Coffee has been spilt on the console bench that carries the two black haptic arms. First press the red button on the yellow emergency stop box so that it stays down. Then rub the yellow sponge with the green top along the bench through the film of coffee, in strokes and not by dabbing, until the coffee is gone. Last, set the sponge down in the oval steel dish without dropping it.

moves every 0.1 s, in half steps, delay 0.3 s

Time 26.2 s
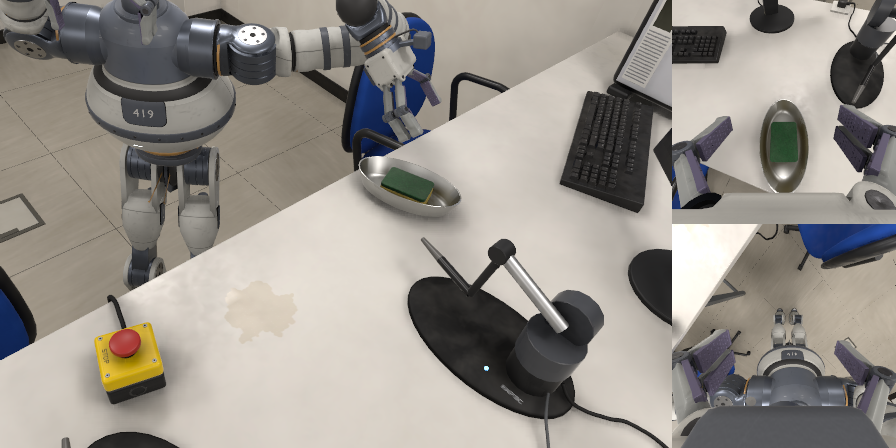C545 R426601441500600500400500503120e380578477 L557632452563570467454499411120e546630521

done
